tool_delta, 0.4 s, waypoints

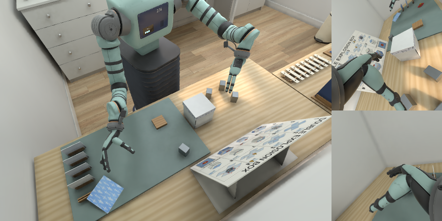R -202 588 222, 58 36 -73, -77 -3 -63, 81, tips 13 -12 103, 18 89 104, 4 90 105. L 263 581 584, 0 100 1, 36 -1 93, 81, tips 13 31 89, 18 -110 89, 3 -111 91. Base. Camera 740, -5 80 60, 100 7 0

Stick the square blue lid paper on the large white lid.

R506511497500499500500t501489494i500512494m500511494 L500500500500500500499t500500500i500500500m500500500 B500500500
